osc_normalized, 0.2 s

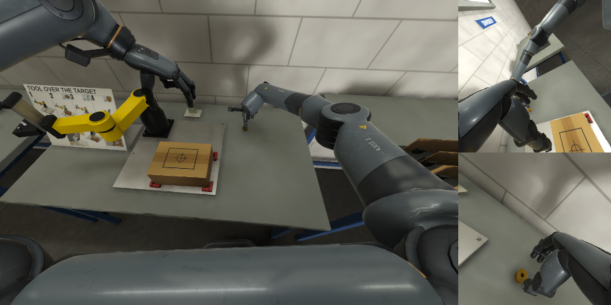R 744 -115 68, 0 -1 -100, 98 -19 0, 45, tips 17 16 124, 26 77 125, 6 78 125, -13 40 67. L 476 143 396, 0 2 -100, -20 98 2, 81, tips 17 2 124, 28 -95 125, 6 -96 125, -13 -40 67. Base. Head -2 55. Camera 123 -2 657, 57 -2 -82, -3 -100 0

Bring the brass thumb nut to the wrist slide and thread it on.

[0.003, 0.000, -0.013, -0.006, 0.000, 0.007, 0.04, 0.000, 0.000, 0.000, 0.000, 0.000, 0.000, 0.000, 0.000, 0.000, 0.000, 0.000, 0.000, 0.000, 0.000, 0.000, 0.000, 0.000, 0.000, -0.70, 0.000, 0.000, 0.000, 0.000, 0.000, 0.000, 0.000, 0.000, 0.000, 0.000, 0.000, 0.000, 0.000, 0.000, 0.000, 0.000, 0.000]
